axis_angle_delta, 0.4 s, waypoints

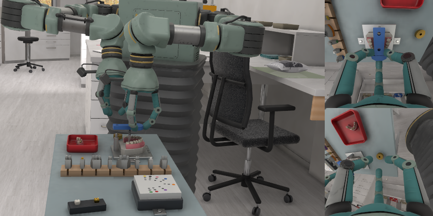R 418 -48 79, 30 14 -94, -89 40 -22, 33, tips 0 -25 147, 21 12 146, -21 12 147. L 536 58 80, 1 -1 -100, -61 -79 0, 22, tips 0 20 147, 17 -9 146, -17 -9 146. Base. Camera 1608 321 381, -96 -18 -22, -20 98 6

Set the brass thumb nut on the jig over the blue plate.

right position: 0.0 0.0 0.0; rotation: -0.30 -0.14 0.94 25.4; gripper: 3.3; thumb: 0.0 0.0 0.0; index: 0.0 0.0 0.1; middle: 0.0 0.0 0.0
left position: 0.0 0.0 -0.7; rotation: -0.57 0.45 -0.69 0.7; gripper: 0.7; thumb: 0.1 -0.8 -0.3; index: -1.0 0.6 -0.5; middle: 0.7 0.4 -0.3
base: 0.0 0.0 0.0
